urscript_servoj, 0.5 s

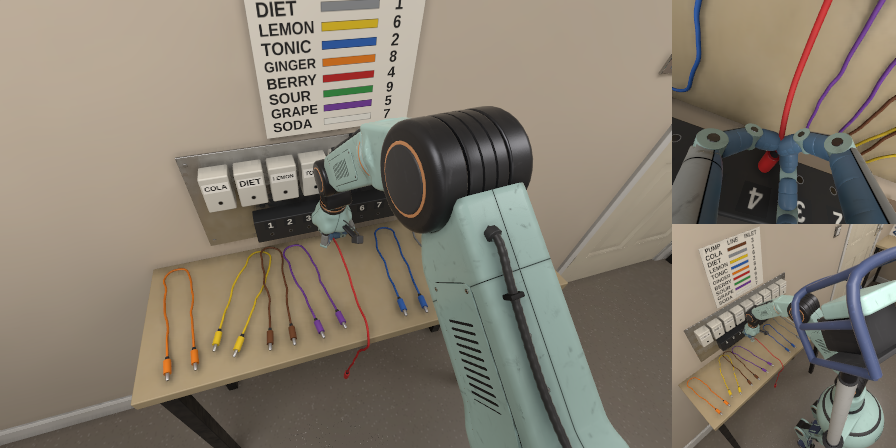R joints -5 35 87 -3 35 -78, 605 43 913, 25 0 -97, 9 100 2, 0, tips 0 -12 133, 0 0 132, -3 7 132. Torso joints 262. Base. Camera 51 187 1515, 69 -20 -69, -28 -96 0
servoj([-0.0795, 0.6138, 1.5108, -0.0608, 0.6184, -1.3541])
rq_move(255)
set_thumb([0.000, -0.012, 0.133])
set_index([0.000, 0.000, 0.132])
set_middle([-0.003, 0.007, 0.132])
set_torso([0.262])
set_base([0.000, 0.000, 0.0000])

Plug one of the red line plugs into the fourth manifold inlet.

servoj([-0.0817, 0.5864, 1.6023, -0.1051, 0.4346, -1.3168])
rq_move(219)
set_thumb([0.000, 0.008, 0.116])
set_index([-0.023, -0.013, 0.104])
set_middle([0.017, -0.010, 0.107])
